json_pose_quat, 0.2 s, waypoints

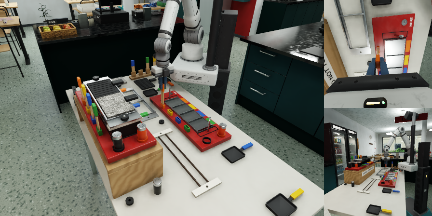R 145 439 168, 0 0 -100, -69 -72 0, 11. Base. Camera -140 1431 719, 23 -80 -56, -96 -28 0
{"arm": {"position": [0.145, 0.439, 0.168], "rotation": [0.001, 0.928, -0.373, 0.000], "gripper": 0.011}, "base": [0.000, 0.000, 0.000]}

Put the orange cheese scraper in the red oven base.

{"arm": {"position": [0.145, 0.440, 0.162], "rotation": [0.000, 0.928, -0.373, -0.001], "gripper": 0.000}}
